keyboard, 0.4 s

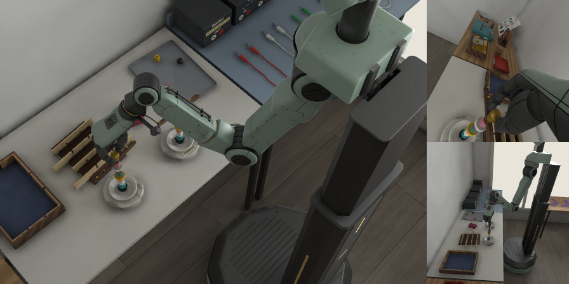R -254 1471 848, 1 100 0, -93 0 -37, 0, tips 5 43 149, 35 70 151, 8 53 85, -13 50 75. Base. Camera 1726, 2 85 52, 100 -2 0

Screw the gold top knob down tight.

> thumb 7 -3 -2 index -7 3 -1
